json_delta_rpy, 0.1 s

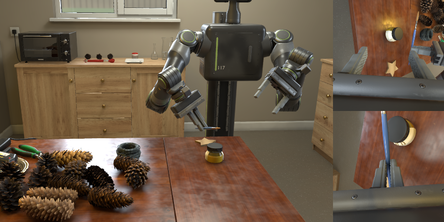R 606 -230 103, 16 56 -81, 36 -80 -48, 6. L 625 -12 194, 31 -64 -70, -13 -76 64, 75. Camera 1748 -437 498, -96 7 -28, 7 100 1

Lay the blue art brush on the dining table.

{"right": {"position": {"x": 0.4, "y": -14.5, "z": -1.1}, "rotation": {"roll": -2.5, "pitch": -1.5, "yaw": 2.5}, "grip": 0.05}, "left": {"position": {"x": -0.1, "y": 6.3, "z": 1.9}}}
